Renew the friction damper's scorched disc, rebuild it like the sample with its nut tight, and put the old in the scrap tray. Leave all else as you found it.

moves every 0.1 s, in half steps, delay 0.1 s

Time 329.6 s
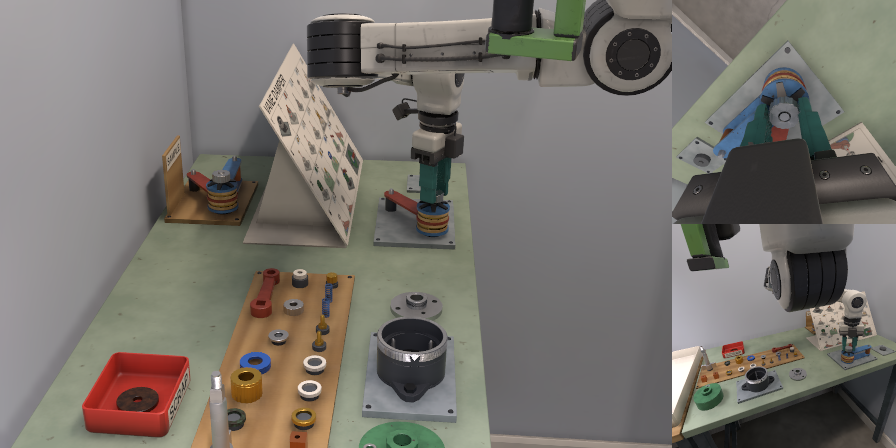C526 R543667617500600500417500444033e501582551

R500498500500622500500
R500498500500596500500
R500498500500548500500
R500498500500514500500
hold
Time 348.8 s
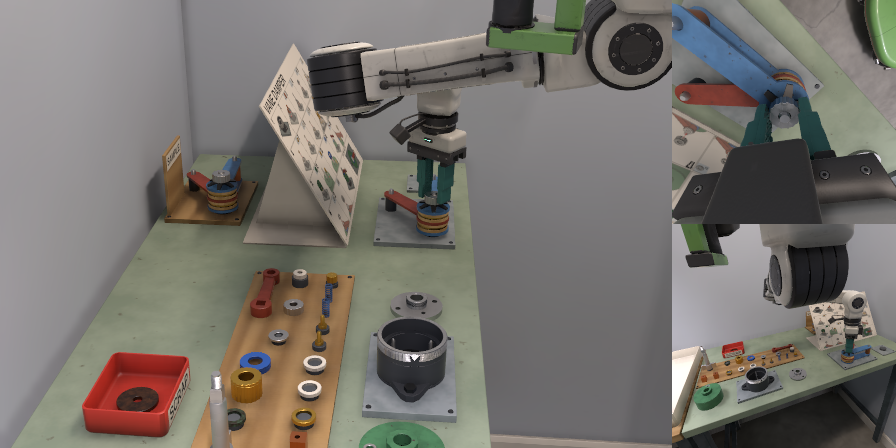C526 R543668617500600500546500411033e502589548

R497500499500622500500
R497500499501622502500e498476508
R497500499501624502500
R498500501501624502500e498474508
R498500501501624502500
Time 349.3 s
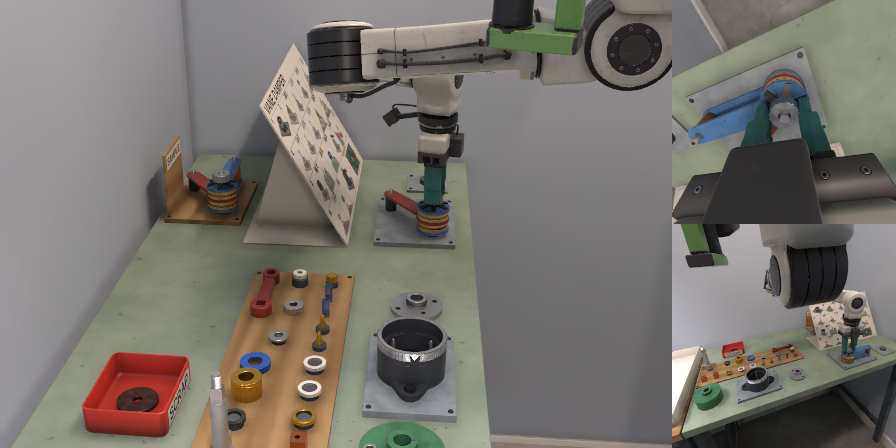C526 R543668617500600500450500413033e501583551

R498500501500624500500e499476510
R498500501500624500500
R498500501500598500500
R499500498500552500500
hold
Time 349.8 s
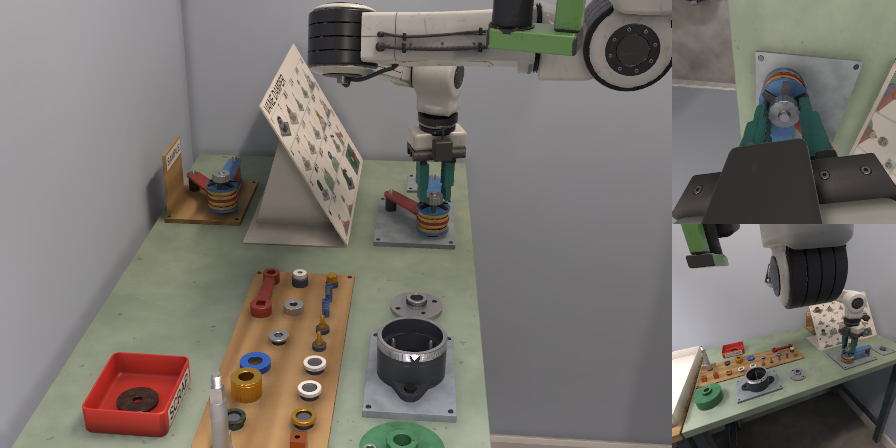C526 R543668617500600500400500493033e501579552

hold
R499500498500500500514
hold
hold
hold
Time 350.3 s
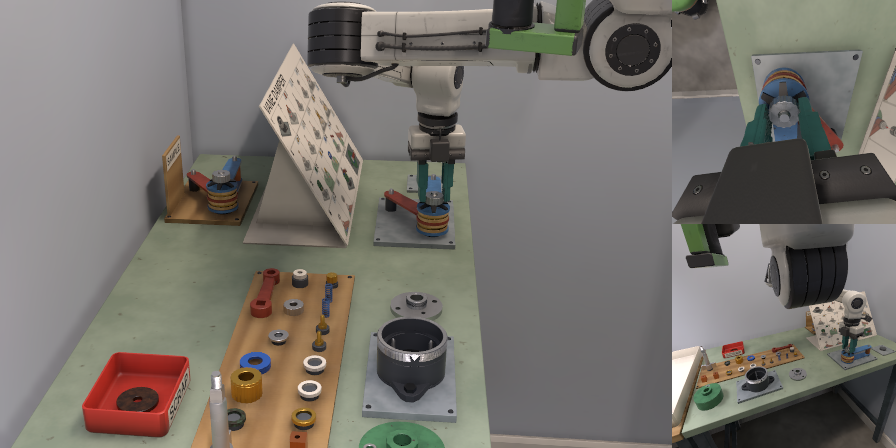C526 R543668617500600500400500495046e501579552

R501498502
R501492502
R502484499e501482504
R502472499e499478498
R501462497500498500540e497476492
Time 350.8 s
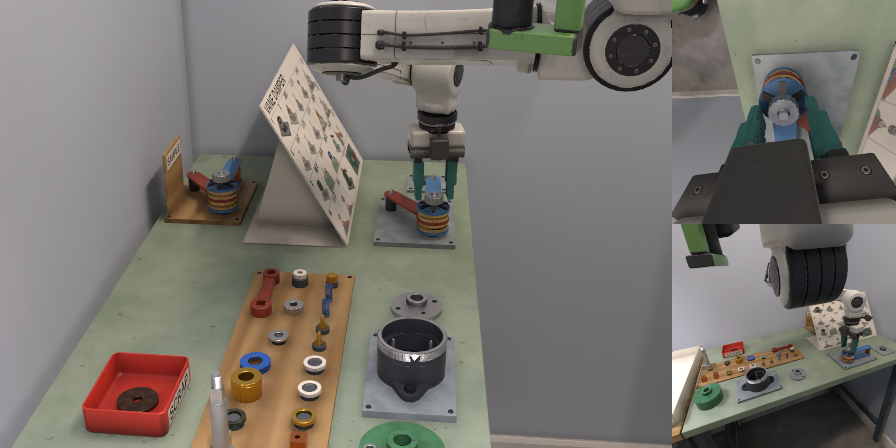C526 R543666617500600500400500495047e501576552

R507456486500482500540e496472486
R517454472500464500540
R520448465500454500540
R519452466500456500540
R515464476500466500540
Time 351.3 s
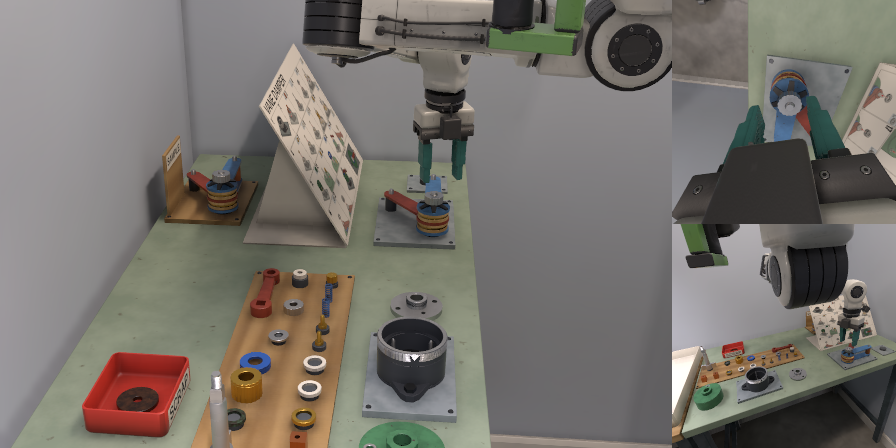C526 R546654611500600500405500470058e500569546

R512478485500478500500
R504490492
hold
hold
hold
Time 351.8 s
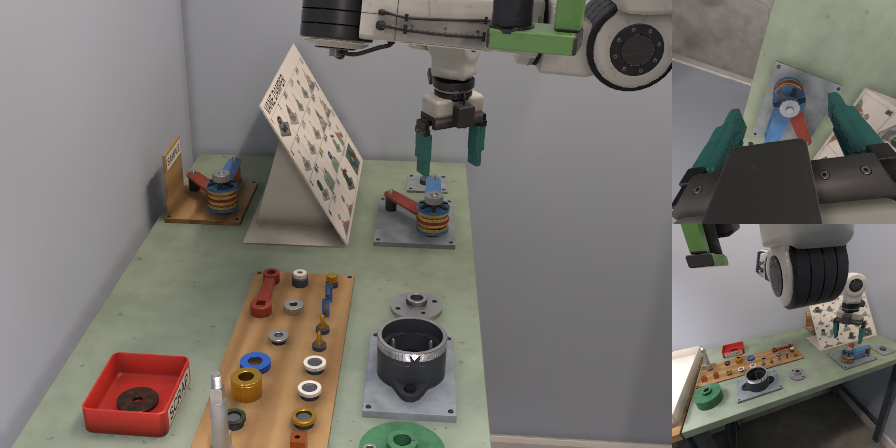C526 R548650608500600500410500457094e500567545

hold
hold
hold
hold
hold
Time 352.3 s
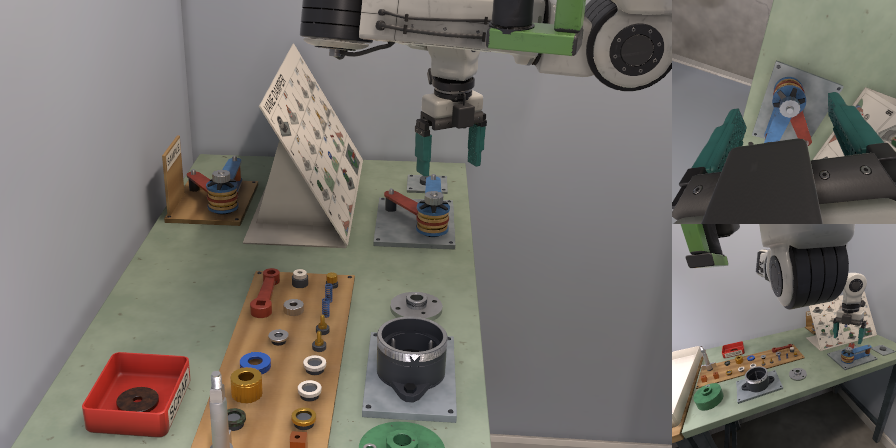C526 R548650608500600500410500457094e500568545

hold
hold
hold
hold
hold
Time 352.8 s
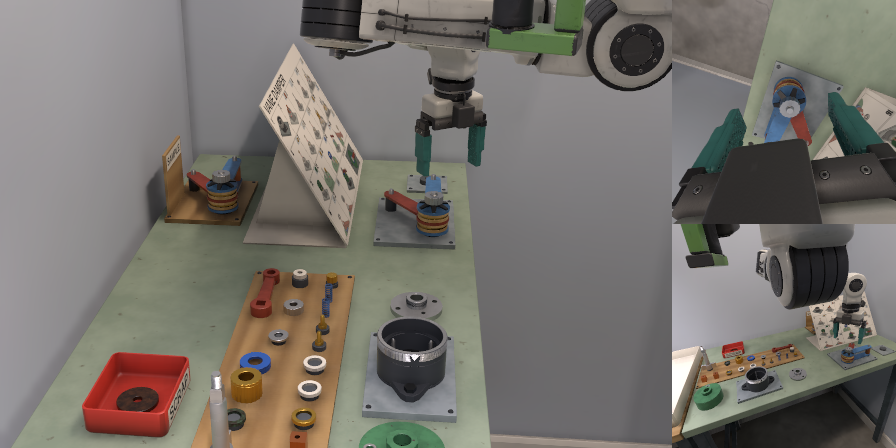C526 R548650608500600500410500457094e500568545

done
